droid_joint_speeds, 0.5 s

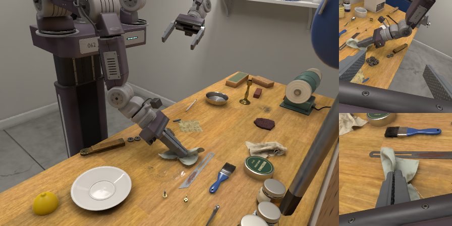R joints 4 80 87 146 42 9, 623 -132 918, 72 32 -61, 41 -91 0, 2. L joints 32 35 124 64 72 26, 382 124 1180, 21 -87 -44, -96 -27 8, 110. Torso joints 835. Camera 949 -641 1395, -53 69 -49, 77 63 6

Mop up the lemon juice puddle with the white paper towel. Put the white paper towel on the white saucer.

[-0.02, -0.01, 0.04, 0.04, 0.02, -0.03, 0.98, 0.00, 0.00, 0.00, 0.00, 0.00, 0.00, 0.00, 0.000]
